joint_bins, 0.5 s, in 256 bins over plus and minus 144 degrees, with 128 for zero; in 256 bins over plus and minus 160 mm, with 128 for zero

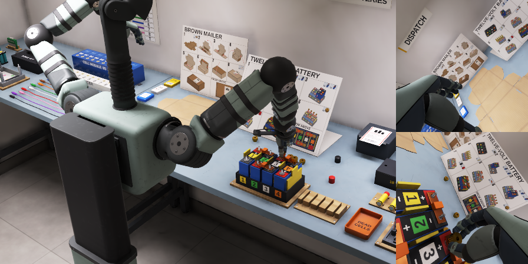R joints 144 34 3 118 0 5 -50, 493 -245 127, 0 1 -100, 91 42 1, 13, tips 12 27 104, 20 52 106, 5 54 105, -8 36 47. L joints 170 60 50 103 84 -19 -53, 434 359 401, 0 0 -100, -100 0 0, 81, tips 13 10 103, 18 -89 104, 3 -89 105, -11 -90 102. Torso joints 741. Base. Camera -822 -1018 1087, 66 57 -50, 63 -78 -6

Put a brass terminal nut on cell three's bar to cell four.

124 108 139 130 158 134 194 0 128 128 128 128 128 128 128 128 128 128 128 128 128 128 128 128 128 128 128 255 128 128 128 128 128 128 128 128 128 128 128 128 128 128 128 128
